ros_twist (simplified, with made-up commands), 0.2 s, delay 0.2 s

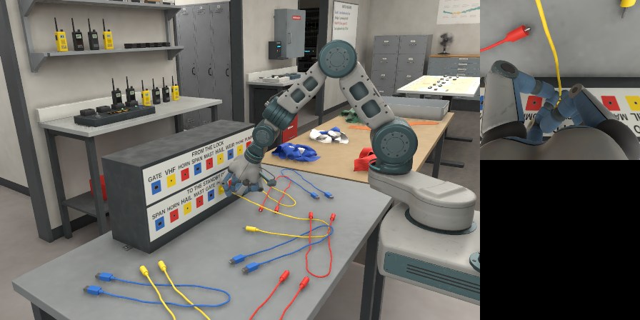R 670 21 71, 50 0 -87, 62 71 35, 18, tips 0 -25 127, -23 0 99, 0 12 154, -13 0 153. Base. Camera -9 963 571, 54 -78 -31, -83 -56 -2

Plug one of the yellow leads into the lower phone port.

twist: {linear: {x: -0.025, y: 0.000, z: 0.003}, angular: {x: 0.00, y: 0.00, z: 0.00}}
gripper: {position: 0.003}
thumb: {thumb_x: 0.000, thumb_y: 0.000, thumb_z: 0.000}
index: {index_x: 0.000, index_y: 0.000, index_z: 0.000}
middle: {middle_x: 0.000, middle_y: 0.000, middle_z: 0.000}
ring: {ring_x: 0.000, ring_y: 0.000, ring_z: 0.000}
cmd_vel: {linear: {x: 0.000, y: 0.000}, angular: {z: 0.00}}
